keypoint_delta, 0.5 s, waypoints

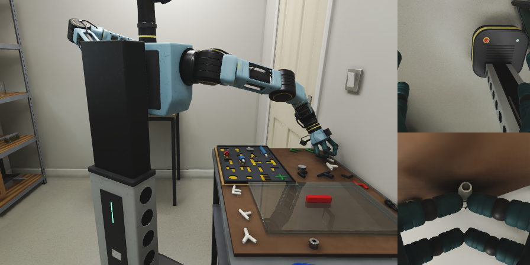R 569 405 982, 42 78 -47, 74 0 67, 2, tips 19 -8 109, 19 10 109, -19 7 109, -19 -7 109. L -274 176 1340, 0 100 0, 86 0 -51, 112, tips 19 66 131, 19 -66 131, -19 -66 131, -19 66 131. Base. Camera 430, 0 29 96, 100 -1 0

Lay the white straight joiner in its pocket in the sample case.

R500493500503500503496500497t500503498i500495497m500497498r500503498 L500500500
